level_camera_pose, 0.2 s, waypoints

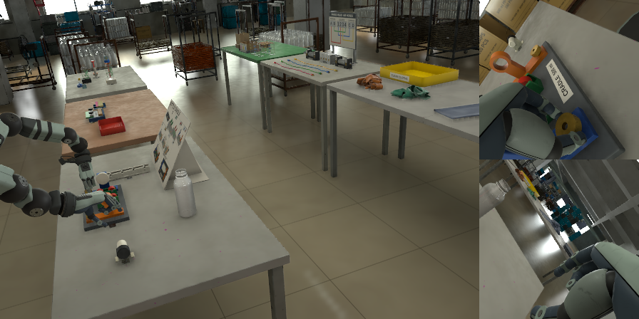R -410 564 989, 42 88 20, 71 -46 54, 28, tips 12 11 104, 13 67 105, 6 36 62, -8 34 55. L -712 756 1554, 0 100 0, -44 0 90, 11, tips 20 -23 104, 12 -57 105, 5 -36 56, -8 -34 51. Base. Camera 794, -4 40 92, 100 10 0
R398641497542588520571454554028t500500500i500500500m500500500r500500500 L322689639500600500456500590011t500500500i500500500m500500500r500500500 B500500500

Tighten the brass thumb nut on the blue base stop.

R397641497541589520571455554029t500499500r500500499 L321689638500600500459500591000t496463481i508538478m500500497r500499497
